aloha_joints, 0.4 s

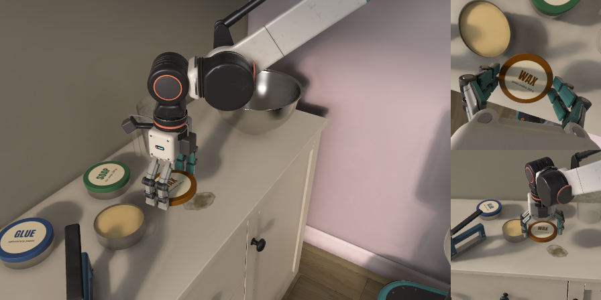R joints -24 59 125 -2 86 24, 759 308 871, 7 -1 -100, 0 -100 1, 108. Torso joints 122. Camera 413 858 1413, 31 -76 -58, -93 -38 0
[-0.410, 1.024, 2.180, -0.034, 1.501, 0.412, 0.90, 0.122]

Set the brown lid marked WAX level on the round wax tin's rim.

[-0.429, 1.076, 2.118, -0.033, 1.493, 0.430, 0.82, 0.122]
